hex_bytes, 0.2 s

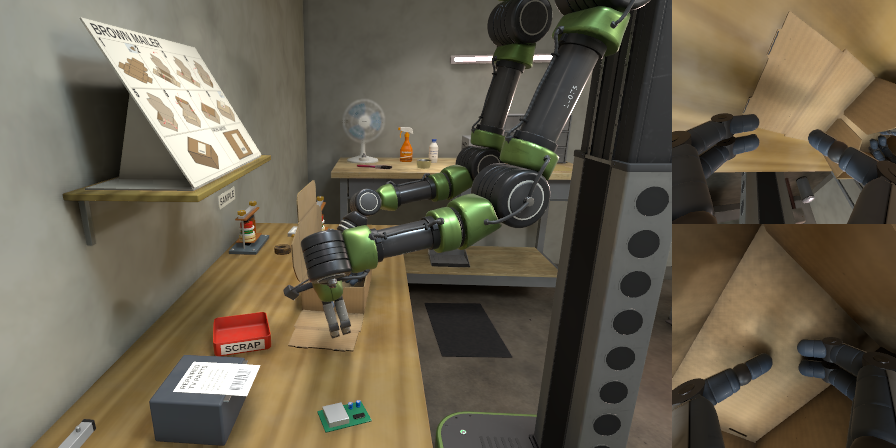R 16 497 1075, -1 100 0, 81 1 59, 24, tips 0 -20 128, 12 21 130, -12 21 130. L -7 448 805, 14 94 31, -25 -26 93, 47, tips 0 33 129, 12 -32 130, -12 -32 131. Base. Camera 498, 0 28 96, 100 1 0

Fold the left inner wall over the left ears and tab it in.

800800800800800800C978007F47FF8008008008008008008537DA7C884686D9AF9EE800800800800800800800800800800800800
